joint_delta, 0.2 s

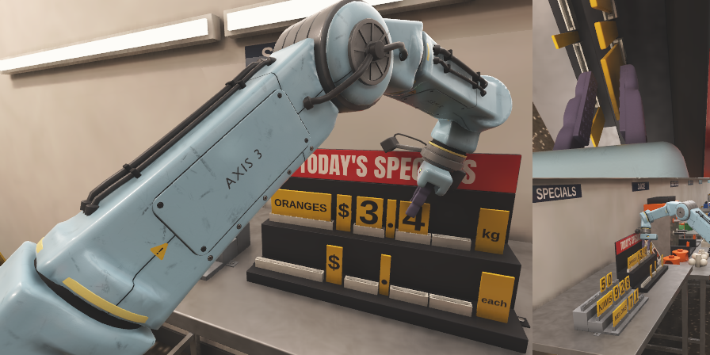R joints 27 48 -5 58 -10 105 23, 629 -239 174, 0 39 -92, 100 -1 0, 22. Torso joints 497. Base. Camera 30 -233 357, 87 44 -22, 44 -90 -3

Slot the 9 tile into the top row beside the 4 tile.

R499491500471476547492500 B500500500
